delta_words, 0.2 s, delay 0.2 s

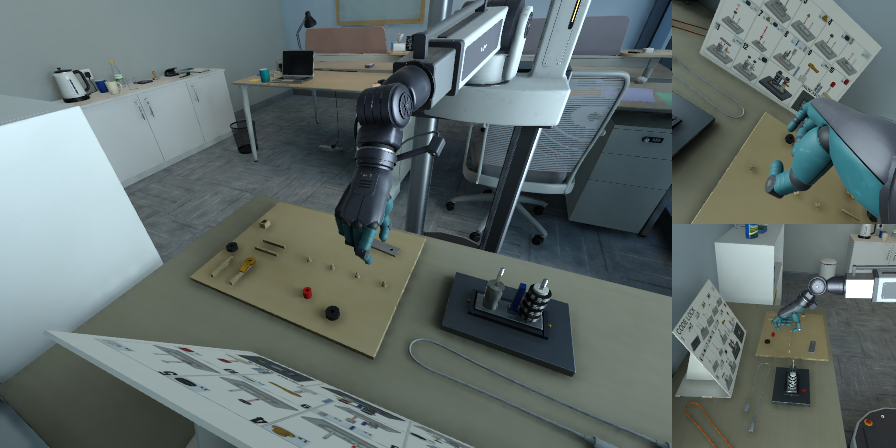R 48 338 380, 9 99 -5, -46 0 -89, 28, tips 16 15 108, 16 80 107, 6 36 87, -9 32 78, -18 32 70. Base. Camera 443, -3 59 81, 100 6 0

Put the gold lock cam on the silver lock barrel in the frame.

R left 119 down 25 away 34 ccw 3 close 4t500503499i500498499m500501500r500500499l501500500 B500500500
